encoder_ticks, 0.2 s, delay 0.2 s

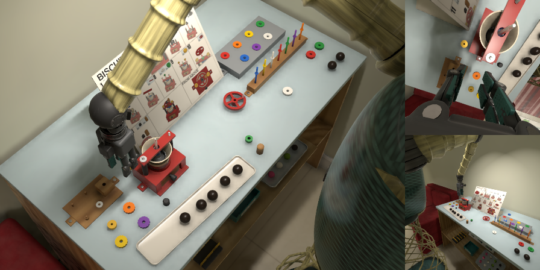R joints 116 -2 42 96 -60 -44 -18, 703 139 967, 0 0 -100, -100 -2 0, 38. Torso joints 791. Base. Camera 146 552 2062, 33 -46 -83, -81 -58 0
3363,2028,2525,3136,1371,1549,1838,38,791,0,0,2048

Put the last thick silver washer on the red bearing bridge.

3272,1963,2537,3002,1366,1523,1750,38,791,0,0,2048
